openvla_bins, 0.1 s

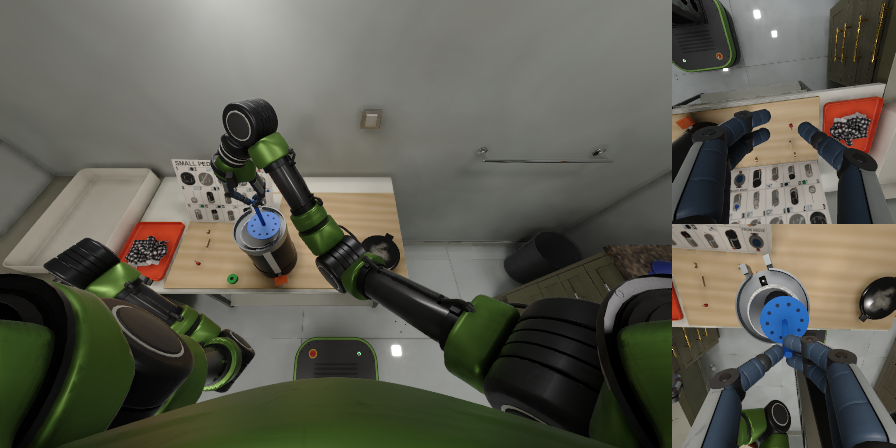R -228 -64 600, -1 53 85, 99 -9 6, 0, tips 0 -8 145, 12 8 146, -12 9 146. L -559 168 626, -6 48 87, -98 -21 5, 30, tips 0 24 145, 12 -23 146, -12 -23 147. Base. Head 0 58. Camera 1762, 0 -53 -85

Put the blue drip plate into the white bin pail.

125 129 131 128 128 127 0 128 128 128 128 128 128 128 128 128 128 128 128 128 128 128 61 128 128 128 128 128 128 128 128 128 128 128 128 128 128
